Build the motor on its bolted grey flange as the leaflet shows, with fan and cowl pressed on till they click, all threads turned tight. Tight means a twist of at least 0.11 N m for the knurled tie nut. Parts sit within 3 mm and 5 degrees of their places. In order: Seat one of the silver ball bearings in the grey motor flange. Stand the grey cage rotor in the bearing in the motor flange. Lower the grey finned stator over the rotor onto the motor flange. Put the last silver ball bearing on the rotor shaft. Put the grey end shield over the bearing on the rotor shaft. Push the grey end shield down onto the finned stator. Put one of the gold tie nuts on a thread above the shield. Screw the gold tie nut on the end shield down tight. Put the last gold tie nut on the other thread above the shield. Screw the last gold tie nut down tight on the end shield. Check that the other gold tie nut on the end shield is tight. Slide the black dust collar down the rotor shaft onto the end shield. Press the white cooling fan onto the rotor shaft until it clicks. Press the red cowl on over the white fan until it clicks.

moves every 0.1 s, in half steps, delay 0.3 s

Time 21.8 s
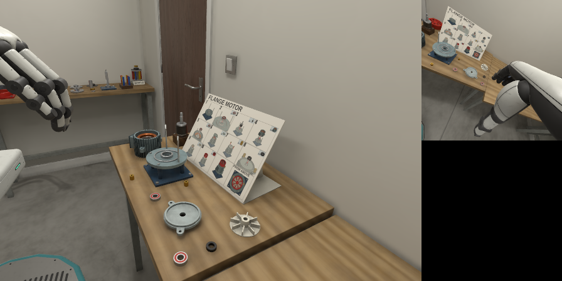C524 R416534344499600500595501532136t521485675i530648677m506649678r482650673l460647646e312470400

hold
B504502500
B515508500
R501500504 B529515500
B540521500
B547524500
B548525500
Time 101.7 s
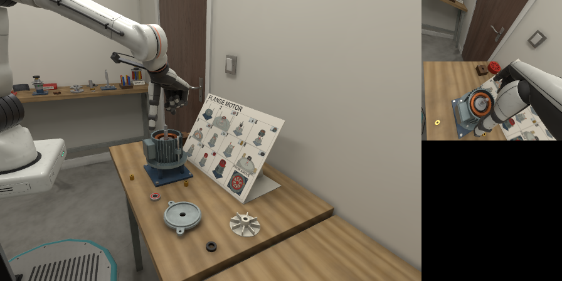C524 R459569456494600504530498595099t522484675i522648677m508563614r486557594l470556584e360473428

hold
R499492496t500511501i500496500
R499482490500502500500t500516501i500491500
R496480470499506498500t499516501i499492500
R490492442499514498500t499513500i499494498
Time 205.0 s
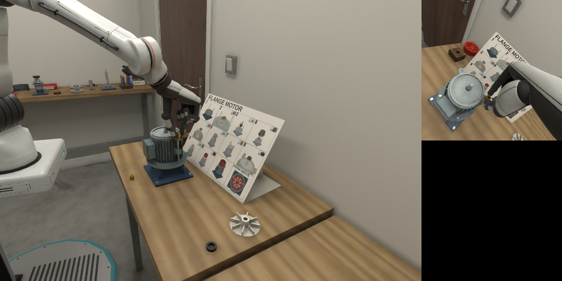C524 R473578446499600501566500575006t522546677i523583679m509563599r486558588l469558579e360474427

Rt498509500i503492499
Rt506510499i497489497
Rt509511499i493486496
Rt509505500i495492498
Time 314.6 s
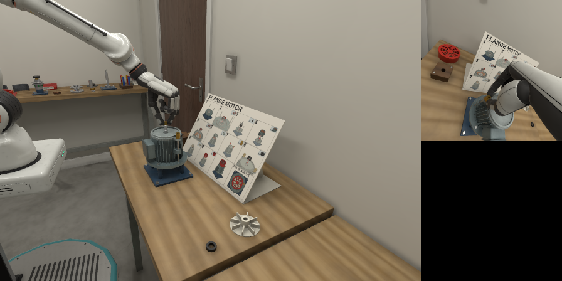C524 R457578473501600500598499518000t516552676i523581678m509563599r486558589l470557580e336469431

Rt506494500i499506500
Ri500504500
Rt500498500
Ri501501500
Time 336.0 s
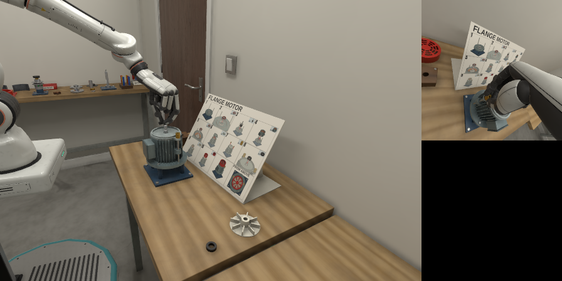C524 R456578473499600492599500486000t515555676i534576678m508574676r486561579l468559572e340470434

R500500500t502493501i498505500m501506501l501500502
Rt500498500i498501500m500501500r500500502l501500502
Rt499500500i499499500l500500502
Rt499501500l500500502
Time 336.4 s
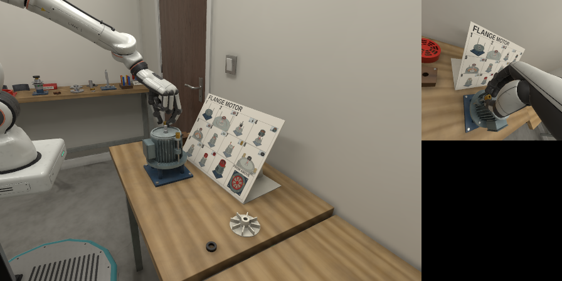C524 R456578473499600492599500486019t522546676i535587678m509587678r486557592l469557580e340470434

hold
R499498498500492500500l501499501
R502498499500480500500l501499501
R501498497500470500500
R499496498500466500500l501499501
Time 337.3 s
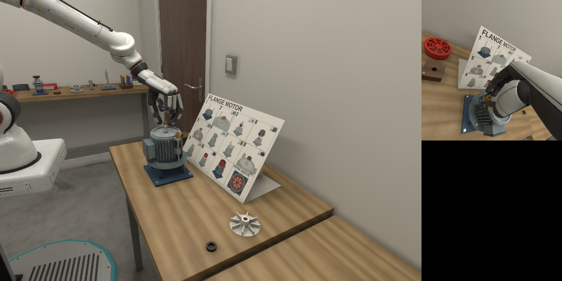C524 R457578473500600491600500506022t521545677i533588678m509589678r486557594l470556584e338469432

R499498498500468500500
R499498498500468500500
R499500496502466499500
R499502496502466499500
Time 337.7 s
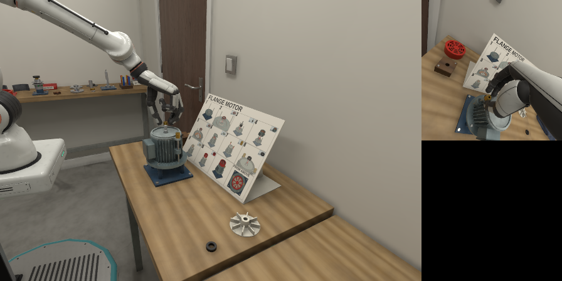C524 R457578473503600492595500532022t521545677i534588678m509588678r486557594l470555584e336469431

R499502498500466500500
R499502498500466500500
R499504498502474499500
hold
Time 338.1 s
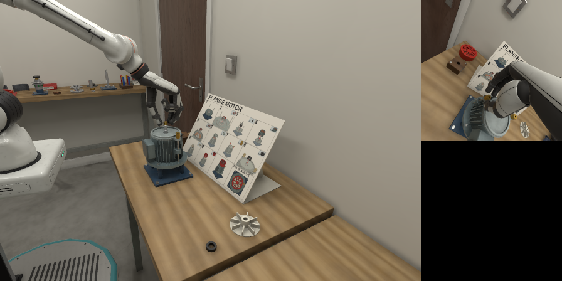C524 R457578473505600492584500554022t521545677i533588678m509588678r486557594l470555584e338469431

hold
R499504498501500502500
Rt498500500
hold
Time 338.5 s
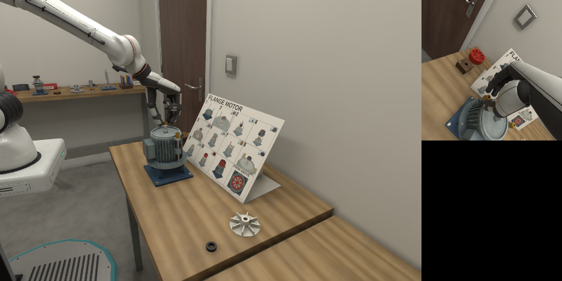C524 R457578473507600494573499569022t522545677i533588678m509588678r486557594l470555584e340470431

Rt499505500i500495500m500495500
hold
Rt499505500i500494500m500495500
Rt499505500i500494500m500495500
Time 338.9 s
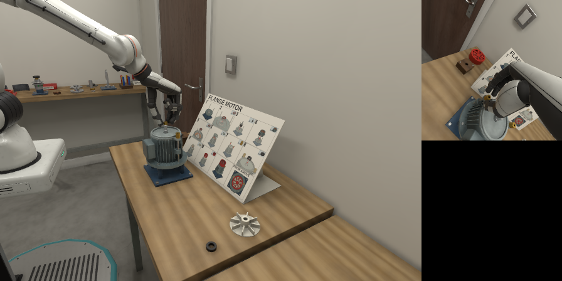C524 R457578473506600494573500568022t522545677i533588678m509588678r486557594l470555584e340470432

Rt499505500i500494500m500495500
Rt500503500i500499500m500495500
Rt500501499m500495500
Rm500495500
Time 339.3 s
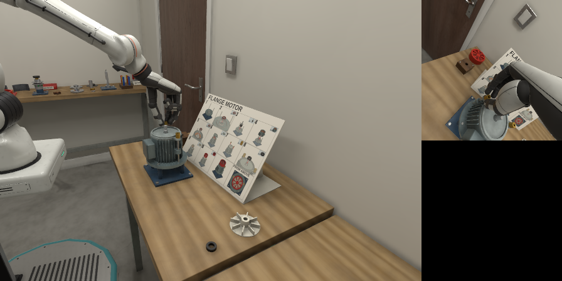C524 R457578473506600494573500568010t522550677i534581679m509581678r486557594l470555584e340470432

Rt500507498i499495498m500499499
Rt501518495i498490497m500496497r499500497l501501497
Rt502528491i497486495m499492495r500500496l501501496
Rt503529489i497485494m499490494r500500496
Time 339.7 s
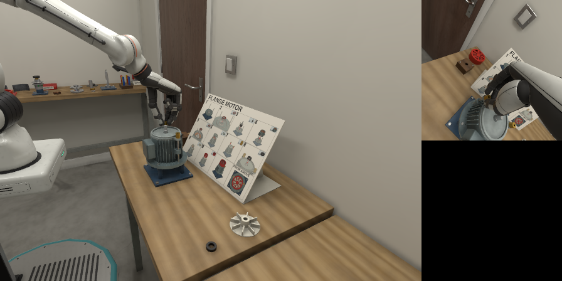C524 R457578473506600494573500569007t522550677i534581679m509576678r486557594l470555584e340470432

R500504500i497484494m499491495r500500496l501501496
Rm500496498r500500496
Ri496483494m500500501r500500496l501501497
Rt503527490m500502502r500501496l500501497
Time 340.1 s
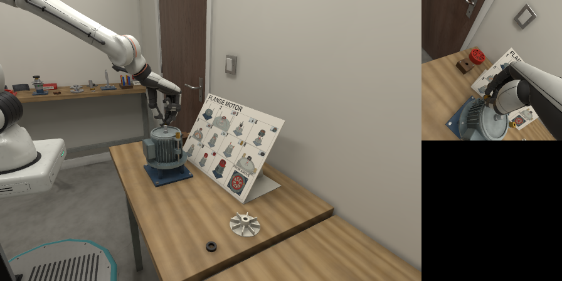C524 R457578473506600494573500569001t521553676i534580678m508570674r486557590l470556581e340470431

hold
Ri496482493m501503502r499501496l500501497
R501504502
R501504502500506500500t503528489r499501497l500501497
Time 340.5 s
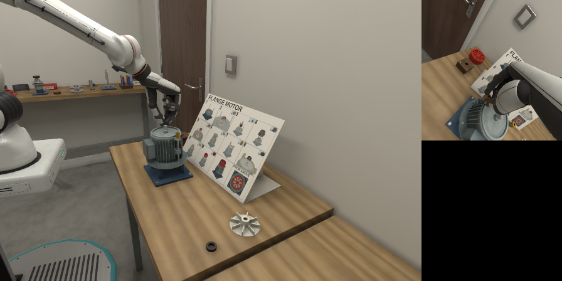C524 R457578473506600494573499569000t521554676i534580679m508568673r486558585l470558576e340470431

R499504503500518500500
R499504504500526500500m500504502r500502498
R499506504501528502500
R501504504501528502500
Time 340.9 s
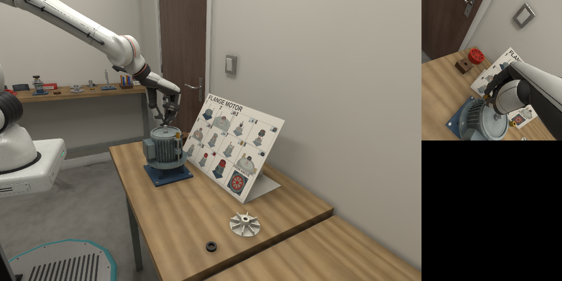C524 R457578472506600494575499566000t521554676i535580679m508568673r486558581l469559573e340470431

R501504504498528501500m500503503r500502499
R501504504498528501500
R501504504500528500500
R501506504500528500500t507528489
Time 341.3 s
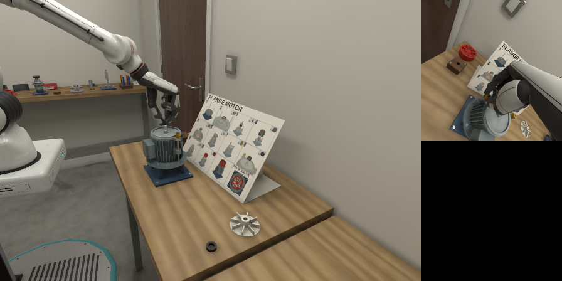C524 R456578473504600493587499549000t520554676i535579678m508569673r486560580l469559572e337469431

R501506504500528500500
R503506503501530502500
R503506503501530502500t509528489i495483492m501502502
R503506503500530500500
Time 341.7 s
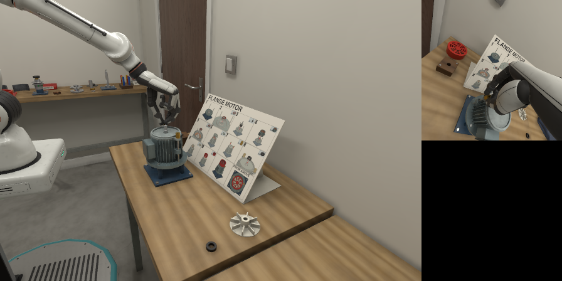C524 R456578473503600492595499530000t518554676i535578678m508570674r486561579l469559572e336469431

R503506503498528501500
R503504503500528500500
R503504503500530500500t511528489
R503504503500526500500
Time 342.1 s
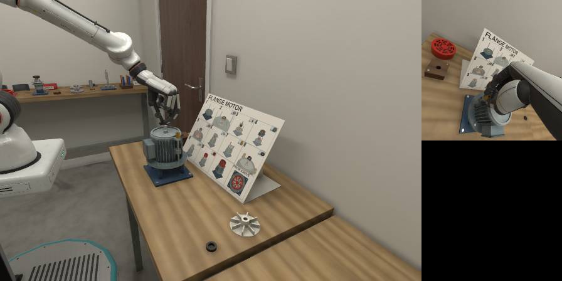C524 R456578473501600492600499509000t517554676i535577678m508571674r486561579l469559572e337469432

R503504503500518500500
R503504503500512500500t514528489
R505504502500508500500
hold
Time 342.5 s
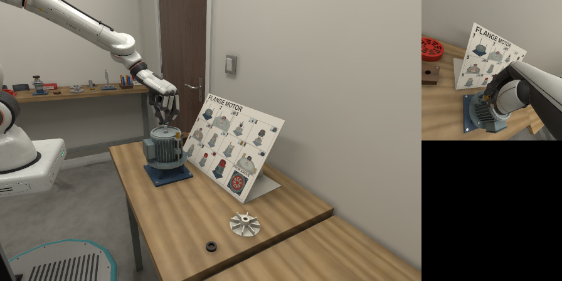C524 R456578473500600492599499490000t516555676i535577677m508572675r486561579l469559572e339470433

Rt516528489i495483493
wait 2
R500500500500500500500
Rt517529489
Rt517528489i494482492
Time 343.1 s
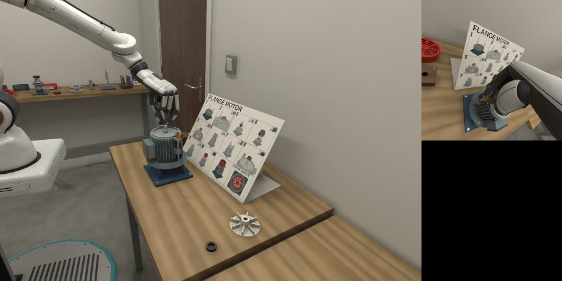C524 R456578473499600491599500486000t516555676i535576677m508572675r486561579l469559572e340470434

hold
R500500500500500500500
Rt518528489
hold
Ri493480491
R502500499t512519493i495486494
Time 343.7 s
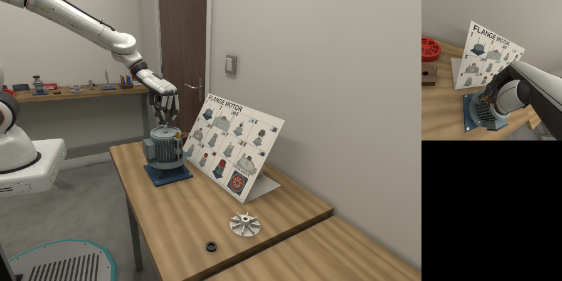C524 R456578473499600491599500487000t517556675i536577678m508573676r486561579l469559572e340470434

Rt502506499i498496499m500499500
Rt498499500i501500500m500500499
Rt498499500i500501500m500501500
Rt499499499i500502499m500503500
Rt500498499i500502499
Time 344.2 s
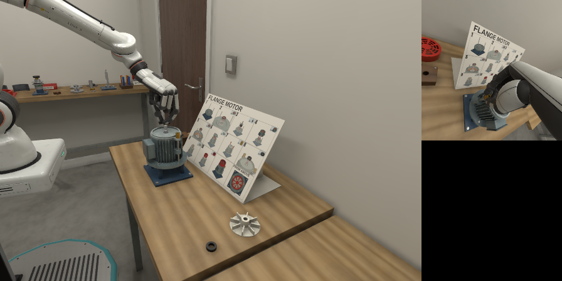C524 R456577473499600491599500487000t519555676i536579678m508574676r486561579l469559572e340470434

Rt501494500i500506500m500510502r500499502l500499502
Rt502491501i500509500m501515503r500498506l500498505
Rt503493501i498507500m501516503r501495507
Rt502497500i498503500m501507501r500498508l501498507
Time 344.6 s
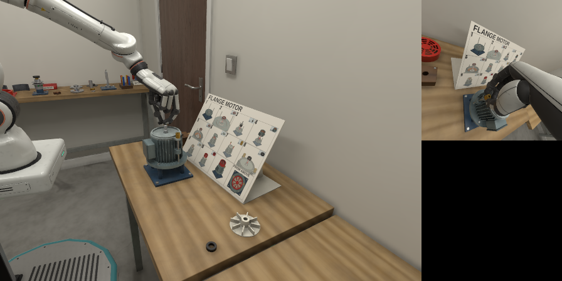C524 R456578473499600491599500487003t518553676i536581678m508574675r486561579l469559572e340470434

Rt501500500m500501500l501500505
Ri499499500m500497500r499501505l500500504
R499498498500498500500r499500503l500500502
R502498499502486499500m500499500r500500503l500500502
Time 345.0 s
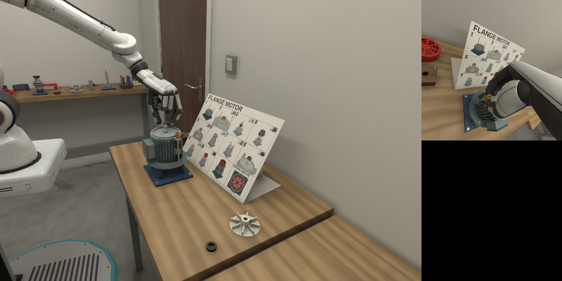C524 R456578473499600491599500487023t521545676i534589678m509590678r487557588l469556579e340470434

R502498499502474499500l501500502
R502498499500468500500r500500502l501500502
R499498498500466500500l501499501
R497498497502466499500
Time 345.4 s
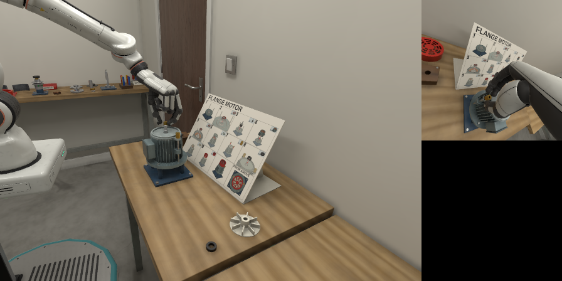C524 R457578473500600491600500494021t521545676i534588678m509588678r486558592l469556583e340470433

R499498496502466499500
R499498498502466499500
R499498498500466500500
R499498496500468500500
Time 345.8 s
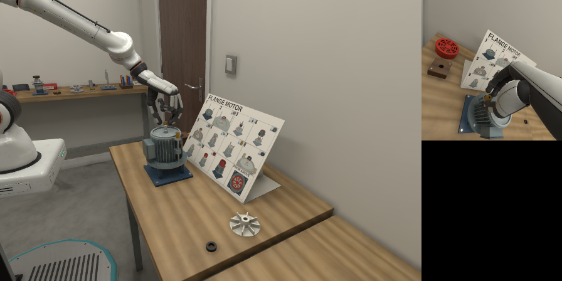C524 R457578473501600491599500516021t521545676i534588678m509588678r486558594l470556584e337469432

R499498496502468499500
R499500498502468499500
R499502498500468500500
R499504498500466500500
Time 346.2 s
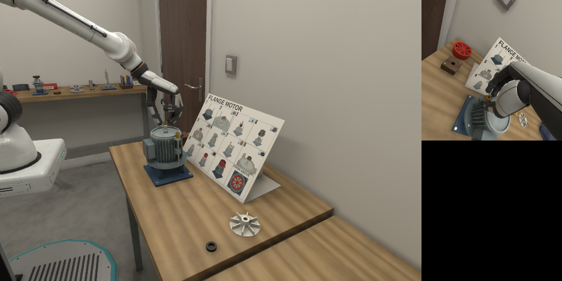C524 R457578473504600492590500544021t521545676i534588678m509588678r486557594l470556584e337469431

R499504498502468499500
R499504498503480501500
hold
hold
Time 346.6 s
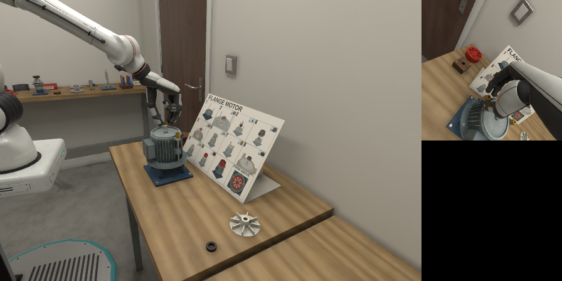C524 R457578473506600493576500564021t522545676i534588678m509588678r486557594l470556584e339469431

hold
Rt499504500i500496500m500495500
hold
Rt499505500i500496500m500495500
Rt500505500i500496500m500495500
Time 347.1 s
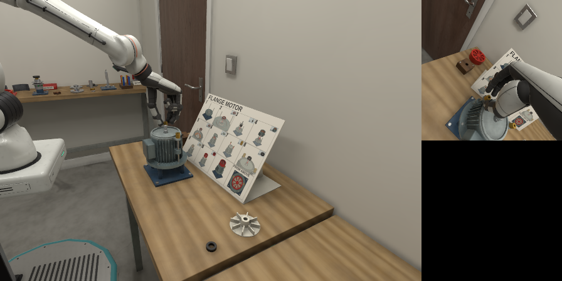C524 R457578473506600494573500569021t522545676i534588678m509588678r486557594l470556584e341470432

Ri500496500m500495500
Rt500505500i500496500m500495500
Rt499500500i500495500m500495500
Ri499500500m500495500
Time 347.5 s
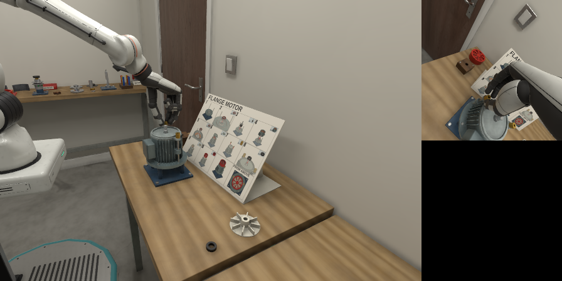C524 R457578473506600494573500569011t522549677i534582678m509581678r486557594l470556584e341470432

Rt500511496i499496498m499497498r500500498l500500499
Rt502522493i498492497m499494496r500500496l500500496
Rt503530489i498487495m499491494r500500496l501501496
Rr500500496l501501496
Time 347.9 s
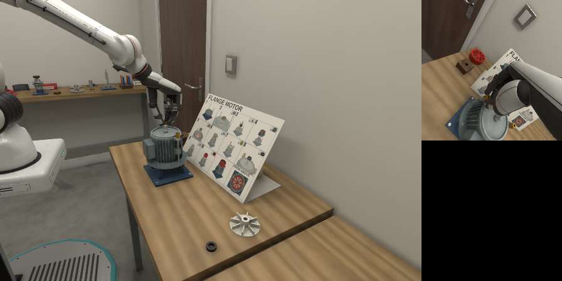C524 R457578473506600494573500569007t522549677i534580678m509575678r486557594l470556584e341470432

Ri497487495r500500496l501501496
Ri496486495m500497499r500501496
Rr500501496l500501497
Rr500501496l500501497
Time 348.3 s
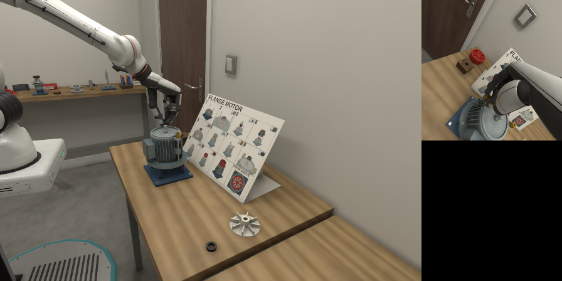C524 R457578473506600494573500569001t522553676i534579678m508570674r486557589l470557580e340470432

hold
Ri497485494m500498499r500501496l500501497
hold
R500504500500506500500
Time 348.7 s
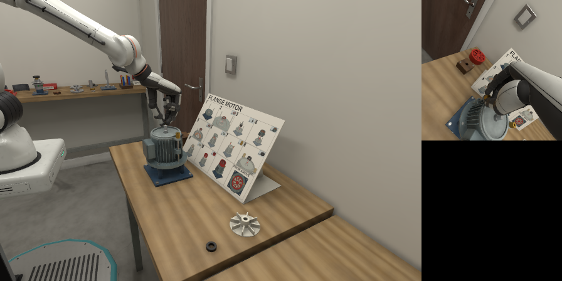C524 R457578473506600494573499569001t522553676i533580678m508570675r486558584l470558575e340470432

R501504502500518500500m500499500r499502498l500501499
R501504502498526501500
R501504502498528501500
R501504502500528500500
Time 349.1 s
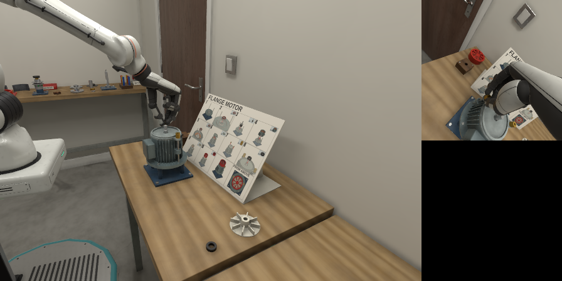C524 R457578473506600494575499566001t521553676i534580678m508571675r486559581l469559573e340470431

R501504502500530500500
R501504502500530500500
R503504501500528500500
R503504501498528501500
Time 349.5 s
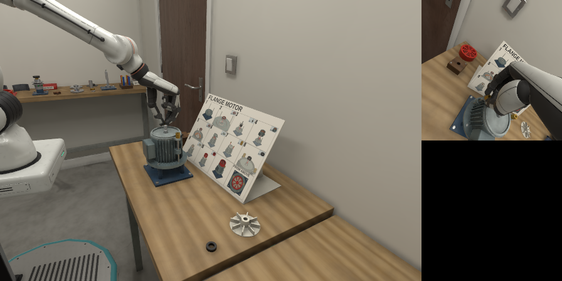C524 R457578473504600493586500552001t519553676i534579678m508571675r486560580l469560572e338469431

R503504501498530501500t508527490
R503504501497528499500
R503504501499528498500
R503504501500528500500
